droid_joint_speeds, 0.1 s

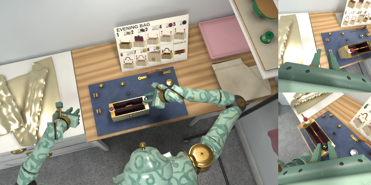R joints 85 66 -65 133 -116 72 -8, 462 -158 198, 38 55 -75, 82 -57 -1, 21. L joints 86 57 -54 121 -130 94 -3, 534 196 247, 51 -36 -78, -57 -82 1, 24. Torso joints 248. Base. Camera 148 23 1386, 29 -13 -95, -40 -92 0

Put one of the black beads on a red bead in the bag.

[-0.11, 0.03, -0.04, 0.02, -0.07, -0.11, 0.02, 1.00, 0.00, 0.00, 0.00, 0.00, 0.00, 0.00, 0.00, 0.78, 0.000, 0.000, 0.000, 0.00]
